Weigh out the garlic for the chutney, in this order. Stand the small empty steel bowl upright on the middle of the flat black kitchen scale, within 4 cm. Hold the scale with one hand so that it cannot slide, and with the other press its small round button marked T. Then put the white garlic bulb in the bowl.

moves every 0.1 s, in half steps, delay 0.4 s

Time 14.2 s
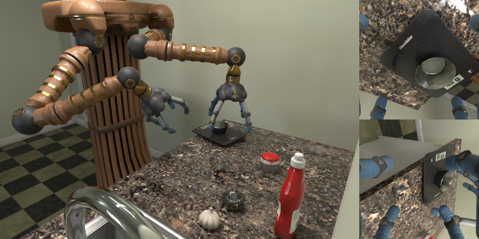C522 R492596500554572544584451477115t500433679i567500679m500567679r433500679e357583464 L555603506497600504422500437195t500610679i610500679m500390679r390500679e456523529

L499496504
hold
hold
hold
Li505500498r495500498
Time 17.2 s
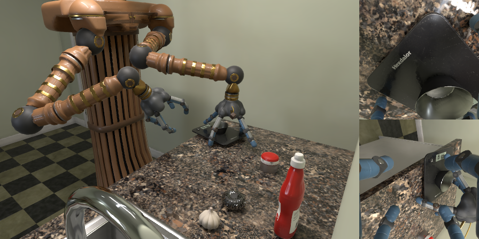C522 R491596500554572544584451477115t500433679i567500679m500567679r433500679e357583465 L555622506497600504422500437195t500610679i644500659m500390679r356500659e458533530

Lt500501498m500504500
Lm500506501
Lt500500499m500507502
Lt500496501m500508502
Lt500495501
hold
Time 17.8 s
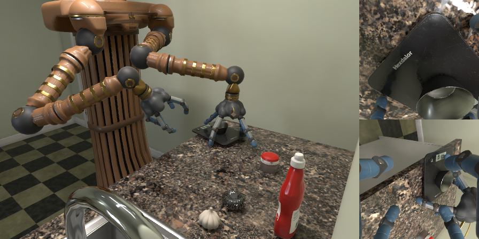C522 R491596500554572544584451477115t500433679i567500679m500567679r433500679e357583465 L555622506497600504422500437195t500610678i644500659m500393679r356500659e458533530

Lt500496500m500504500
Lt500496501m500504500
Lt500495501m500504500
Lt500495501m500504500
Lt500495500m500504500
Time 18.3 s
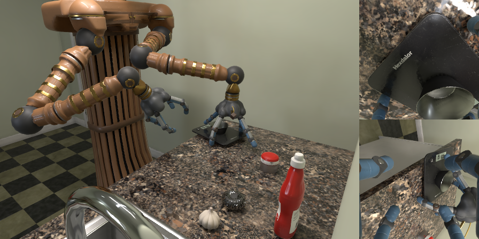C522 R491596500554572544584451477115t500433679i567500679m500567679r433500679e357582465 L555622506497600504422500437184t500605678i644500659m500401681r356500659e458533530

Lt500495500
Rt500501500 Lt500495499m500504499
Rt500509503i495501503m499494503r506501503 Lt500496500
Rt500538505i484502509m499484509r516502509
Rt500564498i476504510m499476510r524503510 Lt500497500
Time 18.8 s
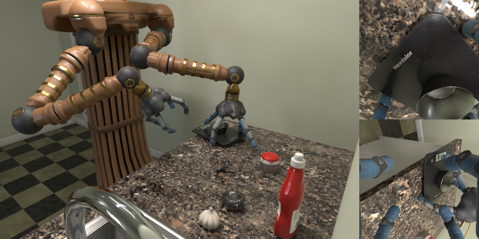C522 R491596500554572544584451477115t500433679i567500679m500567679r433500679e357583465 L555622506497600504422500437171t500597679i644500659m500407681r356500659e458533530

Rt500579481i470504507m499470507r530503507 Lt500495500
Rt500561475r523502503 Lt500493500
Lt500492500
Rt500507495i497501500m500497500r503500500 Lt500492500
Rt500496503i497500496m500496496r506499495
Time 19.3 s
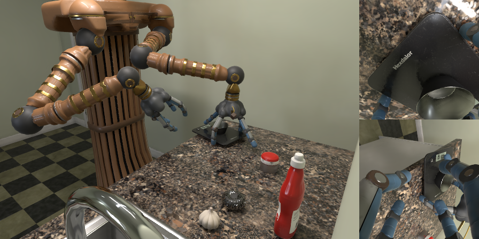C522 R492596500554572544584451477051t500481683i552503689m500552689r448502688e357583465 L555622506497600504422500437167t500593679i644500659m500407680r356500659e458533530

Rt500488509i492498483m501493483r506498482 Lt500494501
Rt500484511i492496459m501493460r504497460 Lt500495502
Rt500481512i503496450m501504450r498498450 Lt500496502
Ri511497462m501504457r491499462 Lt500498502
Rt500489507m500503475r490499481 L500498503500500500500t500499501
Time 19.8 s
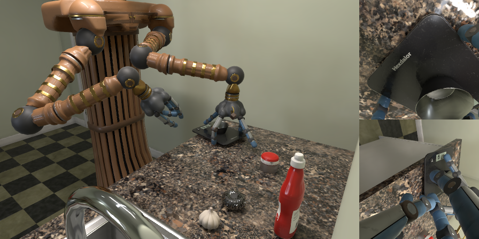C522 R491596500554572543584451477000t500523664i532505688m499532688r469503687e357582465 L555622506497600504422500437165t500590678i644500659m500405679r356500659e458533530

Rt500495503i505499494m500504493r494499494 Lt500500501
Ri503500498m500502498r497500498 Lt500500499
R503500506 Lt500500498
R520510520 Lt500501497
R543524534500498500500
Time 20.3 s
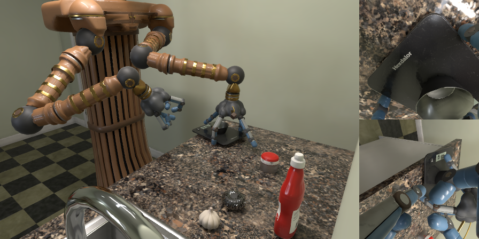C522 R491596500554572543584451477011t500502678i533500634m500533633r468500633e357582465 L555622506496600504423499437166t500592680i644500659m500405679r356500659e458533529

R564534549 L500498503t500499499
R577540559499498499500 Lt500496501
R580540562 Lt500494502
R574534559e581524498 Lt500492504
R564528555499500499500 Lt500491504
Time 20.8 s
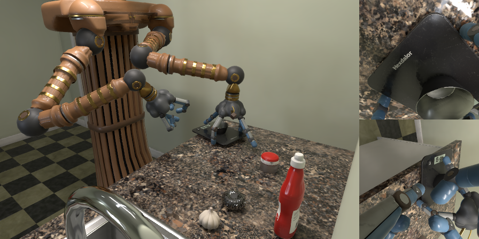C522 R498600505553572544584451477015t500500679i535500632m500534632r466500632e362585464 L555622506497600504422500437167t500593677i644500659m500406679r356500659e458533529

R553526546
R534532531
R517540517 Lt500494500
R504534507 L500500503
R500524503500500500500
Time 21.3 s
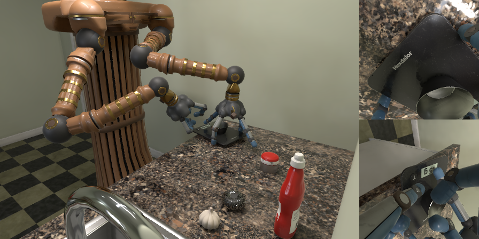C522 R518610520552572545585451479015t500500679i535500632m500534632r466500632e384592463 L555622505496600504422499437165t500591680i644500659m500405679r356500659e458533529

R500512503
R500500500t500499500
R499474499t500498500
R491450494t500498501 L501498504
R464446473t500498501
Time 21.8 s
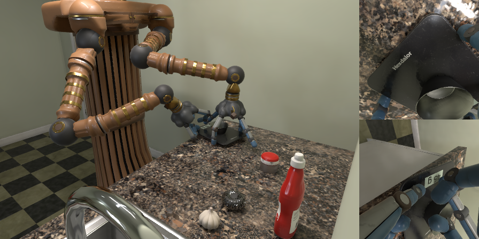C522 R521619524553572545585451479012t500503678i535500632m500534632r466500632e387596467 L555622505496600504422499437165t500591680i645500659m500405679r355500659e458533529

R437454452e433470485
R423458441e415466489
R422458440e417466494
R429460444e425468496
R437462450e434472499
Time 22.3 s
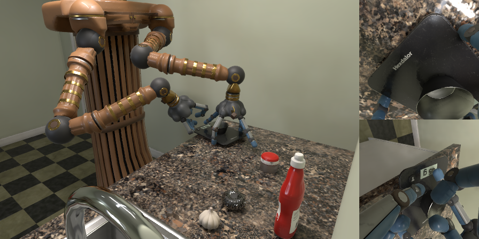C522 R516609519553572544585451479014t500500679i535500632m500534632r466500632e385593464 L555622505496600504422499437166t500591680i645500659m500405679r355500659e458533529

R446468461e448476502
R457476469e459480502
R477486483
hold
hold
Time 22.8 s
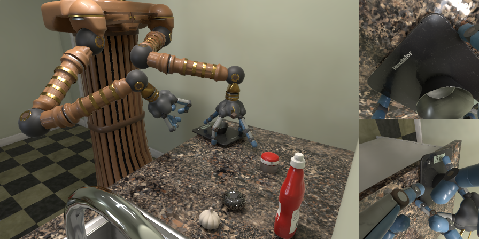C522 R497599503553572544584451479015t500500679i535500632m500534632r466500632e364585463 L555622506496600504422499437165t500591680i645500659m500405679r355500659e459533529

hold
hold
hold
hold
R501500501
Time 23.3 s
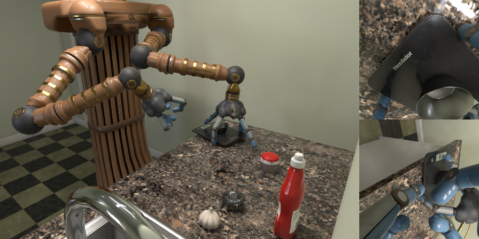C522 R492597499553572545585451479015t500500679i535500632m500534632r466500632e358582463 L555622505496600504422499437165t500591680i645500659m500405679r355500659e459533529

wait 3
Rt500495503i501500505m500501505r498500505
Rt500468510i511500524m500512525r488500525
Rt500429511i540500544m500540545r460500545
Rt500415501i559500540m500560540r441500540
Rt500423489i558500521m500557521r442500521
Rt500456488i535500504
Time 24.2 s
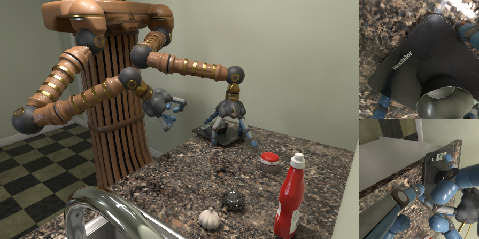C522 R493597499553572545585451479016t500498680i535500633m500534633r466500633e358582463 L555622506496600504422499437165t500591680i645500659m500405679r355500659e459533529

Rt500480493i520500499m500520499r480500499
Rm500510499
Rt500497499
hold
Rt500500499
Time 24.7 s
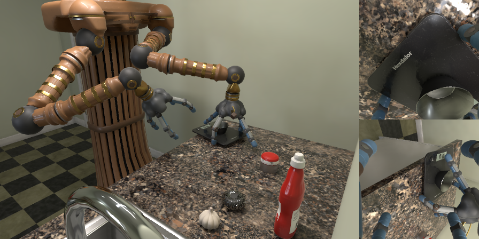C522 R493597499553572545585451479185t500396681i600500680m500600680r400500680e358582463 L555622506496600504422499437165t500591680i645500659m500405679r355500659e459533529

R501498496t500507500i496500500m500496500r503500500 Lt500501499i502500499m500503500r498500499
R507496470496500504500t500513501i491500500m500491500r509500500 Lt500501500i501500500m500501500r499500500
R514496440492500509500t500512500i489500499m500489499r511500499 Lm500499500
R520498414489500514500t500509500i490500499m500489499r510500499 Lt500500501m500498500r501500501
R520498397487500516500t500505499i490500499m500489499r510500499 Lt500501500m500497500
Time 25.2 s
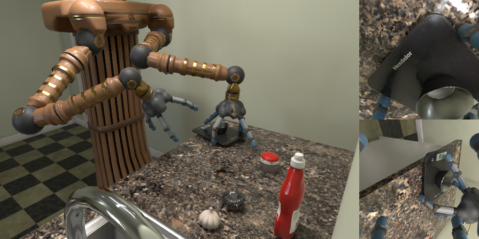C522 R493597499553572545585451479195t500390678i610500679m500610679r390500679e358582463 L555622506496600504422499437166t500591680i645500659m500405679r355500659e459533529

R523498391486500517500t500505500i488500500m500488500r512500500e542432446 Lt500502500i501500499m500497500
R523498391485500516500t500505500i488500500m500487500r512500500e545430449 L499492504t500507500m500493500
R523496391485500516500t500506500i487500500m500487500r513500500e549434456 L499468504t500511500i503500498m500488500r499500499
R523496391485502516500t500507500i488500500m500487500r512500500e552438461 L499442507t500512500r499500499
R523496391483502517500t500508500i488500500m500487500r512500500e558438464 L499418518t500509499m500494500
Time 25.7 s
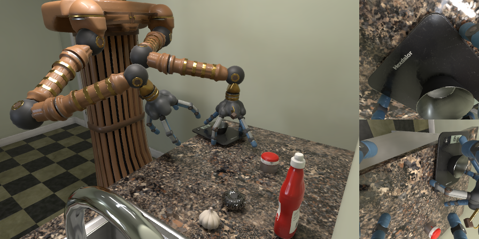C522 R497597480545580539589458483169t500405679i595500679m500594679r405500679e365572453 L555622506497600504422500437170t500594680i643500660m500404679r357500660e458533529

R523496391483502517500t500509500i488500500m500487500r512500500e562442468 L496410538i502500498r498500498
R523496391483502517500t500509500i488500500m500488500r512500500e565446474 L496420564
R522498392483500517500t500510500i488500500m500488500r512500500e568442477 L495440588r497500497
R523498391483500517500t500510500i488500500m500488500r512500500e572444481 L495460602
R523498391483502517500t500510500i488500500m500488500r512500500e578450487 L494474609
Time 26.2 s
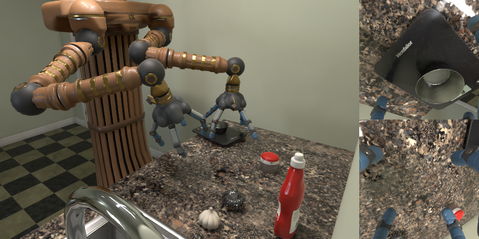C522 R503597448532590529595470488140t500415679i577500679m500575679r423500679e379553441 L555611507497600504422500437195t500608679i645500658m500391679r356500660e456527529

R523500391482502516500t500512500i488500500m500488500r512500500e582454491 L495480610r496500496
R522500390482500516500t500512500i489500500m500495500r511500500e588456496 L495482610
R522500390483500517500t500512500i495500500m500496500r505500500e596462505 L492484610
R522502392482502516500t500512500i496500500m500497500r504500500e603462509 L494484609
R519508406483502514500t500501500m500499500 L495486596
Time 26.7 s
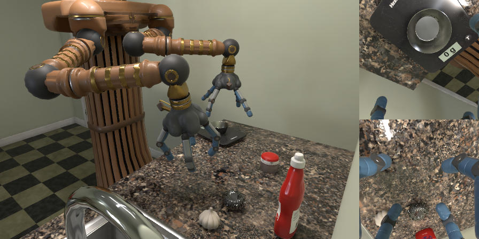C522 R511597414515598515599486491104t500432679i557500679m500555679r443500679e403535436 L553595533497600503422500437195t500610679i646500658m500390679r357500660e451519530

R516512418486500511500t500502499i492500498m500493498r508500498 L496488583
R509524439490500507500t500503500i499500500m500499500r501500500 L496490572
R504538462 L496490564
R500534483 L498492542
R497516497t500501500i499500500m500498500r501500500
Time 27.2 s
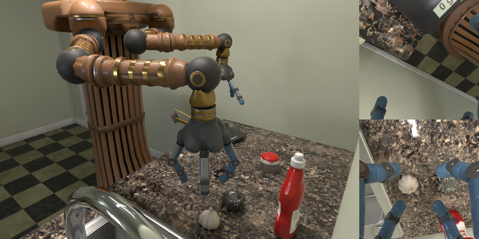C522 R516598387503600504600498492082t500447679i549500679m500549679r451500679e424527438 L551591558497600503422499437195t500610679i646500658m500390679r357500660e453517529

Rt500505499i492500498m500492498r508500498 L499500504
Rt500501500i500499500m500501500r500499500
Rt500501501i503500501m500503501r497500501
hold
L501500504
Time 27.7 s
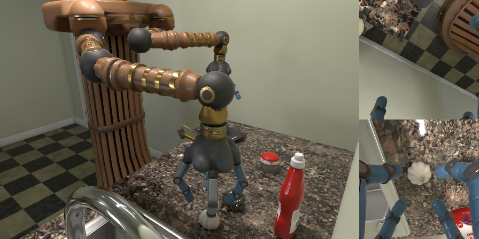C522 R518604377500600501600500492078t500450679i547500679m500547678r453500679e436529442 L551589571497600503422500437195t500610679i646500658m500390679r357500660e457516529

R500496506t500500499r499500500 L501500504
R500496506t500500499
hold
hold
R499520504
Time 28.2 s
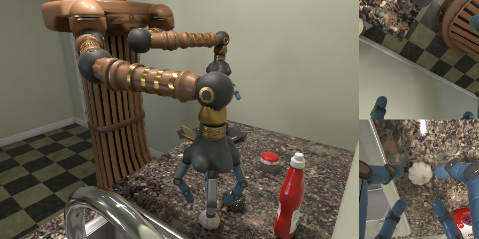C522 R518604377500600500600500492076t500452679i547500679m500548679r452500679e435529441 L551589571497600504422500437195t500610679i646500658m500390679r357500660e457516529

R499542504
R500554506
R499552504
R499542504
R497530506
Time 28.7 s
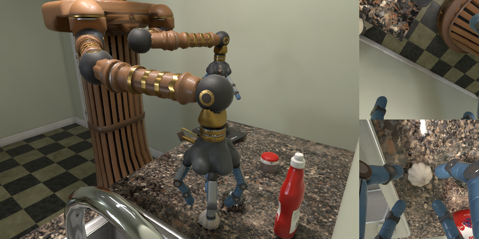C522 R518608377500600500600500492076t500452679i548500679m500548679r452500679e436530442 L551589571497600504422500437195t500610679i646500658m500390679r357500660e457516528

R497514506
hold
hold
hold
hold
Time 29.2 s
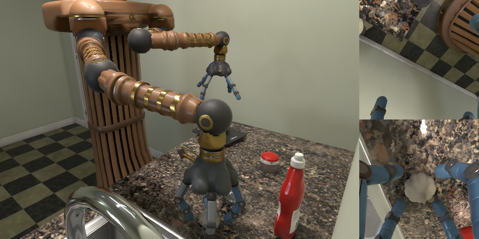C522 R518620377500600501600501492076t500452679i548500679m500548679r452500679e438537443 L551589571497600504422500437195t500610679i646500658m500390679r357500660e457516528

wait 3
Rt500505500i494500500m500494500r506500500
Rt500510500i488500500m500489500r511500500
Rt500511500i487500500m500488500r512500500
Rt500511501i487500500m500487500r513500500
Rt500511501i488500500m500488500r512500500
Rt500505500i498500499m500498499r502500499
Rt500502497i492500496m500493496r507500496
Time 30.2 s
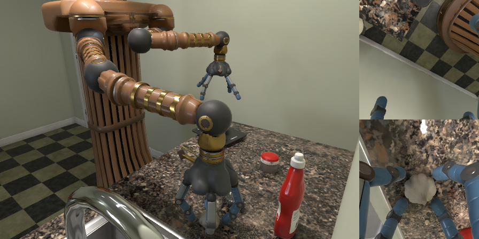C522 R518620377500600500600500492063t500459679i541500679m500541679r459500679e438537443 L551589571497600504422500437195t500610679i646500658m500390679r357500660e457516528

Rt500506495i487500493m500487493r513500493
Rt500508494i483500492m500483492r516500492
Rt500509496i484501493m500485493
Rm500486494
Rt500508497r515501494
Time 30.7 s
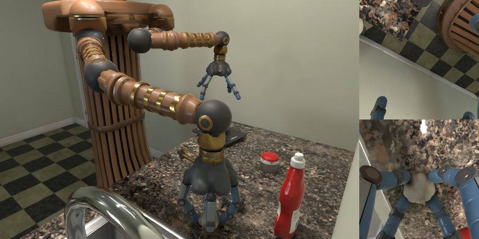C522 R518620377500600500600500492051t500465679i534500680m500535679r464500679e438537443 L551589571497600504422500437195t500610679i646500658m500390679r357500660e457516528

hold
hold
R499466504e508476500
R499434504e501462496
R497416503
R497422506
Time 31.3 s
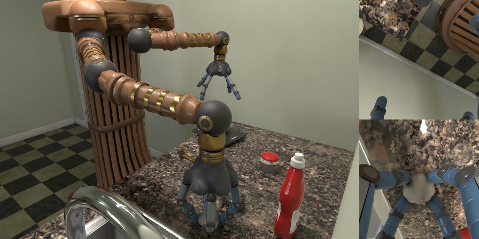C522 R518620377500600500600500492049t500466678i534500679m500534679r465500679e438537443 L551589571497600504422500437195t500610679i646500658m500390679r357500660e457516528

R499450504
R500482503
hold
hold
R505494535
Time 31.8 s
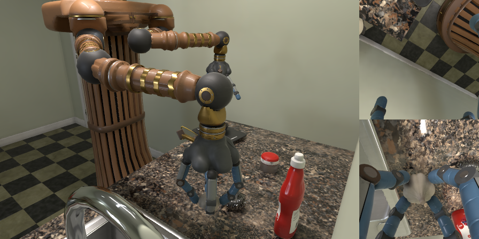C522 R518603377500600500600500492049t500466678i534500679m500534679r465500679e435529441 L551589571497600504422500437195t500610679i646500658m500390679r357500660e457516528

R510492566
R515490588e469506492
R521490602e474506495
R525490609e486510497
R525492612e492512500
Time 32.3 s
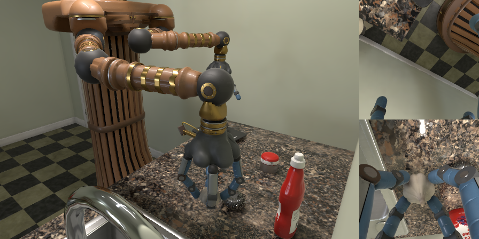C522 R519603381500600500600500492049t500466678i534500679m500534679r465500679e433528440 L551590571497600504422500437195t500610679i646500658m500390679r357500660e457516528

R525492612e499508501
R524492610e506506503
R524492610e513508504
R524492613e517510506
R524492613e524508507
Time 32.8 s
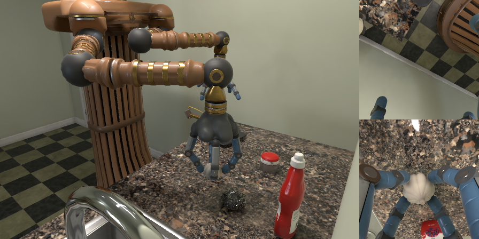C522 R525601409500600499600500492049t500466678i534500679m500534678r465500679e424530438 L551589571497600504422500437195t500610679i646500658m500390679r357500660e457516528

R525492612e528504508
R525492612
R524492610i485500493r515502494
R525492612
R524492610e544504515
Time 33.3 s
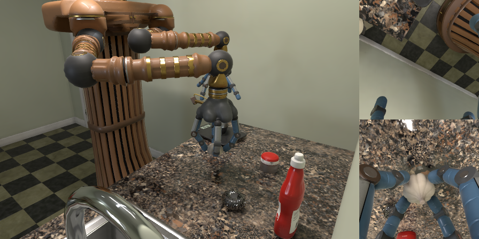C522 R531599439500600499600500492049t500466678i534500679m500534678r465500679e426531439 L551589571497600504422500437195t500610679i646500658m500390679r357500660e457516528

R524490610e548498517
R524490610e553504521
R524492610e555504524
R525492609e558502526
R525492609e558506529
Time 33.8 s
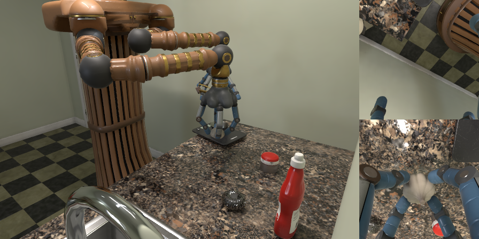C522 R537597469500600500600500492049t500466678i534500679m500534678r465500679e435533442 L551589571497600504422500437195t500610679i646500658m500390679r357500660e457516529

R524494607e558506532
R521498599e557504533
R518504585e548506531
R512514559
R506522537
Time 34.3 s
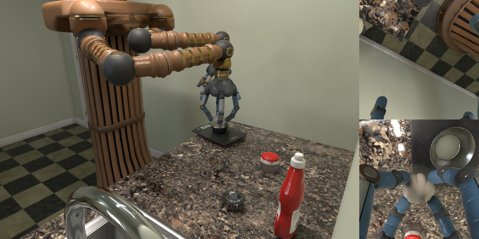C522 R543596499500600500600500492049t500466678i534500679m500534678r465500679e451533449 L551589571497600504422500437195t500610679i646500658m500390679r357500660e457516529

R503516517
R500506506
hold
R497498503
hold
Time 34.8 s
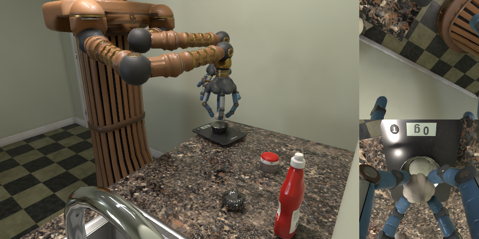C522 R547599516499600500600501492049t500466678i534500679m500534678r465500679e462535456 L551590571497600504422500437195t500610679i646500658m500390679r357500660e457516529

hold
Ri485501493m499486494r515502494
R500500500
hold
hold
hold
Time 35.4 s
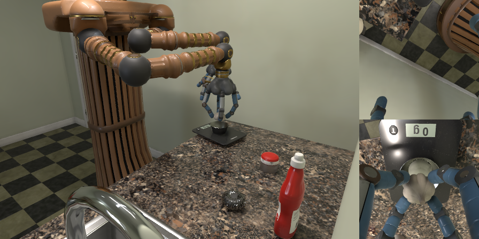C522 R547600516500600500600500492049t500466678i534500679m500534678r465500679e462535456 L551589571497600504422500437195t500610679i646500658m500390679r357500660e457516529

R500518506
R500538508
R500540508
R499528507
R499514504
R500502503499500499500
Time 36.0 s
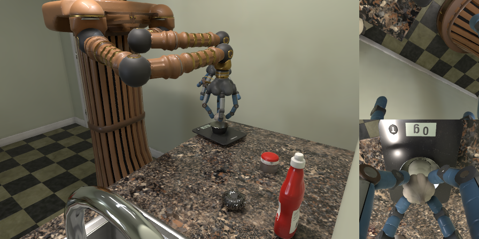C522 R547601515499600500600501492049t500466678i534500679m500534678r465500679e462537456 L551589571497600504422500437195t500610679i646500658m500390679r357500660e457516529

hold
hold
R500496503t500504498i492500497m500493497r508501497
R500494503t500501500i499500500m500499500r501500500
R499492501t500499500i501500500m500501500r499500500e501490499
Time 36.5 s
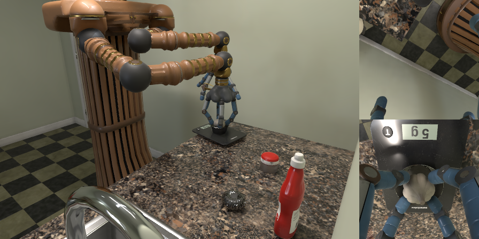C522 R547608516500600500600500492049t500466678i534500679m500534678r465500679e462541457 L551589571497600504422500437195t500610679i646500658m500390679r357500660e457516529

R497486503t500498500i501500500m500501500r498500500
R499462501t500498500i502500500m500502500
R497436494t500497500i503500500m500502500r498500500
R488424469t500491500i510500500m500509500r492500500
R478426439t500486501i515500500m500514500r487500500e463460469
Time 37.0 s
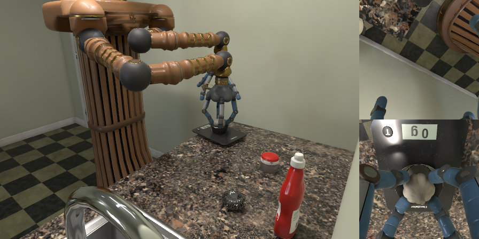C522 R547608516500600500600500492052t500465678i535500679m500536679r463500679e462540457 L551590571497600504422500437195t500610679i646500658m500390679r357500660e457516529

R471444418t500483501i518500500m500518500r483500500e449466464
R468462413t500488500r487500500e446480467
R474478424e453490474
R481486445
R490492473
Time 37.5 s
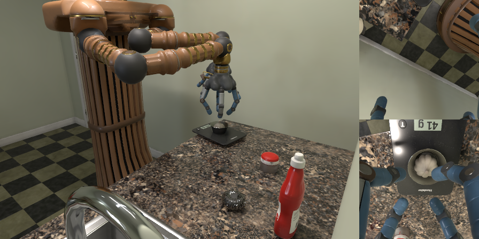C522 R545592509500600500600500492069t500455679i544500679m500544679r456500679e457531452 L551590571497600504422500437195t500610679i646500658m500390679r357500660e457516529

R497496494i501500500
hold
hold
hold
hold
